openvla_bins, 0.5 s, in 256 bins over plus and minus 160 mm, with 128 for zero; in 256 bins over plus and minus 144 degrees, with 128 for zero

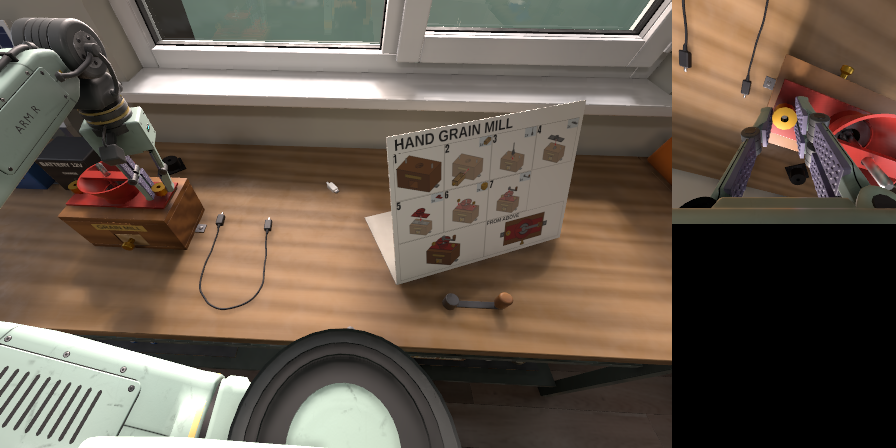R -362 -80 559, 0 62 79, -95 25 -19, 25. Base. Camera 1341, 0 -61 -79

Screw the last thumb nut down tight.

128 129 128 128 163 172 39 128 128 128
